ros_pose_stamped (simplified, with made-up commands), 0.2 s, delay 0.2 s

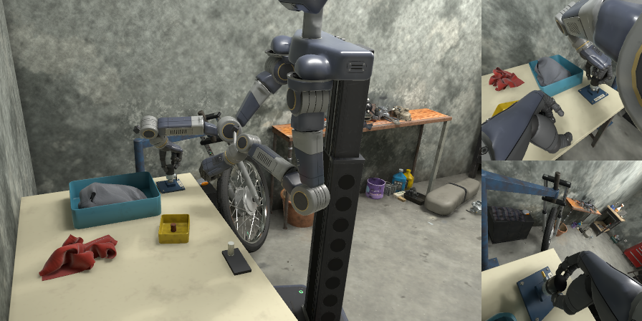R 513 -257 873, 0 -1 -100, -67 -74 1, 32, tips 14 22 124, 26 70 126, 5 68 126, -10 43 56, -22 42 51. L 351 -81 911, 5 -51 -86, -100 -10 0, 21, tips 14 -22 125, 15 -72 125, 6 -43 74, -10 -40 66, -21 -39 59. Base. Camera 401 1377 1602, -10 -91 -39, -99 10 3
right_pose: {position: {x: 0.5133, y: -0.2569, z: 0.8725}, orientation: {x: 0.934, y: -0.358, z: -0.001, w: 0.003}}
right_gripper: {position: 0.0321}
right_thumb: {thumb_x: 0.0141, thumb_y: 0.0219, thumb_z: 0.1243}
right_index: {index_x: 0.0256, index_y: 0.0698, index_z: 0.1256}
right_middle: {middle_x: 0.0049, middle_y: 0.0682, middle_z: 0.1256}
right_ring: {ring_x: -0.0104, ring_y: 0.0429, ring_z: 0.0557}
right_little: {little_x: -0.0219, little_y: 0.0416, little_z: 0.0509}
left_pose: {position: {x: 0.3506, y: -0.0814, z: 0.9113}, orientation: {x: 0.714, y: -0.647, z: 0.199, w: 0.180}}
left_gripper: {position: 0.0205}
left_thumb: {thumb_x: 0.0144, thumb_y: -0.0222, thumb_z: 0.1246}
left_index: {index_x: 0.0153, index_y: -0.0722, index_z: 0.1252}
left_middle: {middle_x: 0.0065, middle_y: -0.0434, middle_z: 0.0740}
left_ring: {ring_x: -0.0099, ring_y: -0.0401, ring_z: 0.0660}
left_little: {little_x: -0.0212, little_y: -0.0393, little_z: 0.0594}
base: {forward: 0.0000, left: 0.0000, turn_left: 0.000}

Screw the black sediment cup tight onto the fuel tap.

right_pose: {position: {x: 0.5138, y: -0.2574, z: 0.8827}, orientation: {x: 0.946, y: -0.325, z: -0.002, w: -0.002}}
right_gripper: {position: 0.0521}
right_thumb: {thumb_x: 0.0151, thumb_y: 0.0139, thumb_z: 0.1243}
right_index: {index_x: 0.0245, index_y: 0.0809, index_z: 0.1256}
right_middle: {middle_x: 0.0062, middle_y: 0.0797, middle_z: 0.1257}
right_ring: {ring_x: -0.0104, ring_y: 0.0409, ring_z: 0.0617}
right_little: {little_x: -0.0220, little_y: 0.0404, little_z: 0.0551}
left_pose: {position: {x: 0.3506, y: -0.0815, z: 0.9112}, orientation: {x: 0.714, y: -0.647, z: 0.199, w: 0.180}}
left_thumb: {thumb_x: 0.0145, thumb_y: -0.0223, thumb_z: 0.1247}
left_index: {index_x: 0.0153, index_y: -0.0718, index_z: 0.1251}
left_middle: {middle_x: 0.0064, middle_y: -0.0435, middle_z: 0.0742}
left_ring: {ring_x: -0.0100, ring_y: -0.0401, ring_z: 0.0664}
left_little: {little_x: -0.0210, little_y: -0.0393, little_z: 0.0595}
base: {forward: 0.0001, left: 0.0000, turn_left: 0.000}
